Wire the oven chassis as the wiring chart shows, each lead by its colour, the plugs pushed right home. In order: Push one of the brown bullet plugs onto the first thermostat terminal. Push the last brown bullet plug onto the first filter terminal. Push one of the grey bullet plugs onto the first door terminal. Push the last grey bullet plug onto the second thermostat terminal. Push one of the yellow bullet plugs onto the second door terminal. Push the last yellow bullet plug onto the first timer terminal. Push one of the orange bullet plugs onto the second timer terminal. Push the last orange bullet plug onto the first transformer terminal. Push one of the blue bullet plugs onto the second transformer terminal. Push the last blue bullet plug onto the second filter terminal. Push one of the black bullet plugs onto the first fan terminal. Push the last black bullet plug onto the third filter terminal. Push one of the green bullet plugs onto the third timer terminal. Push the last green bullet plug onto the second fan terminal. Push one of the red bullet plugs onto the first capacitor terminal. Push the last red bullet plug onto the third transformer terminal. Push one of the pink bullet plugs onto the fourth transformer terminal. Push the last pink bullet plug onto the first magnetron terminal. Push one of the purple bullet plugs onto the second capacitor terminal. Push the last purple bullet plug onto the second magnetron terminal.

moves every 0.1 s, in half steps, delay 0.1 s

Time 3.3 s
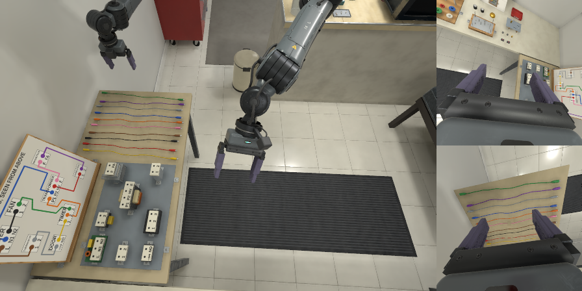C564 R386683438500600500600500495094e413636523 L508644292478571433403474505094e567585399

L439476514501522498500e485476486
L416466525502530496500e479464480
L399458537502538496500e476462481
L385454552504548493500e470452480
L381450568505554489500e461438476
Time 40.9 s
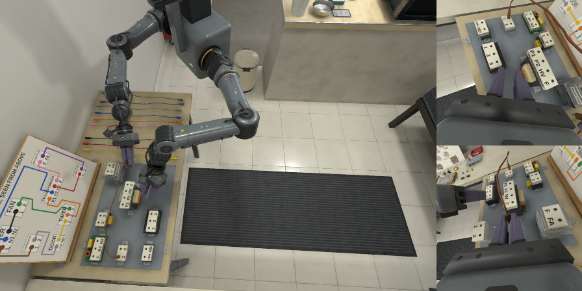C564 R401712328506556418401514502010e382673459 L424718295464574443415499552023e521666350

R487500506 B500500506
R487498506500502500500 B500500507
R484500507498504499500 B500501507
R481500507500504500500 B500501507
R481500507500504500500 B500500508
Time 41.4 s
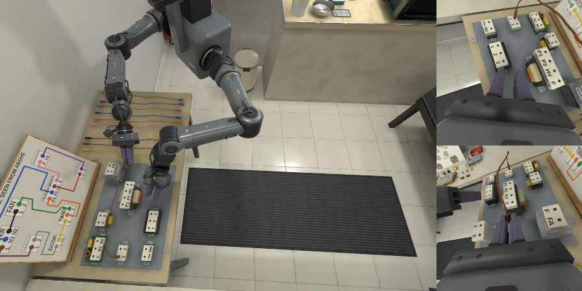C564 R401713328506557418401514503010e380673458 L429718294466574442414499550023e524666351

R480500509 B500500509
R479500510500504500500 B500500510
R477500509500504500500 B500500510
R476500511500504500500 B500500510
R472500512500504500500 B500501511
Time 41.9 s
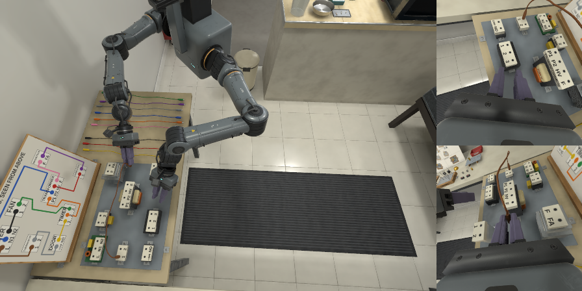C564 R401712328506557418401514503010e376673457 L437718292468574441412499547023e530666354

R474500513500504500500 B500501512
R473500510500506500500 B500500512
R472500512500506500500 B500500513
R467500515500506500500 B500500514
R469500514500506500500 B499500514
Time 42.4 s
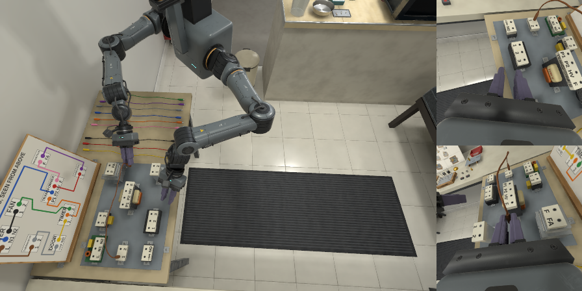C564 R401712328506556418401514503010e372673456 L447718291471574439409499542023e537666357

R469500514500506500500 B499500514
R468500515500506500500 B500501515
R465500515500506500500 B500501515
R464500515500506500500 B500500516
R463500516500506500500 B500500516
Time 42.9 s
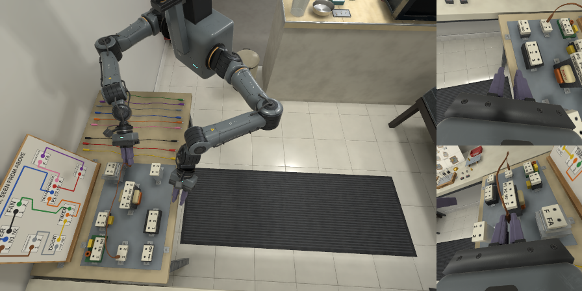C564 R401712328506556418401514503010e368673455 L459718289474574438407499537023e544666361

R462502517500506500500 B500500517
R460500518500506500500 B500500517
R460500517500508500500 B499500518
R460500517500508500500 B499501518
R459502519501508501500 B500501519
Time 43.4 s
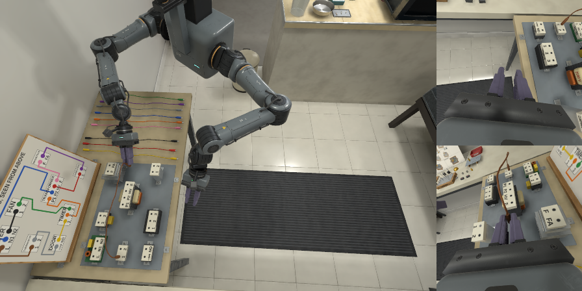C564 R401712328506556418401514503010e365673453 L471718289478574436405499531023e551666365

R458500520500508500500 B500500519
R456498518500506500500 B500500519
R453500520500508500500 B500500520
R454500521500508500500 B500501520
R455500522500508500500 B499501520
